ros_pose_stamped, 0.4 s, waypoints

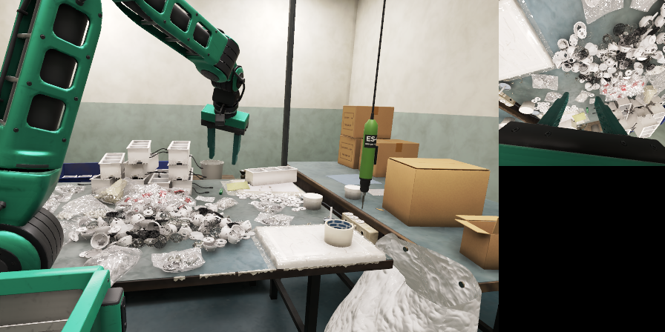R 722 -439 1028, 51 -3 -86, 37 91 19, 64. Camera -236 -325 1197, 96 -20 -20, -20 -98 3
pose: {position: {x: 0.7217, y: -0.4388, z: 1.0278}, orientation: {x: 0.209, y: 0.941, z: 0.041, w: 0.263}}
gripper: {position: 0.0640}

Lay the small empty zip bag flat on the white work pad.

pose: {position: {x: 0.8178, y: -0.4292, z: 0.9950}, orientation: {x: 0.403, y: 0.878, z: 0.110, w: 0.231}}
gripper: {position: 0.0180}
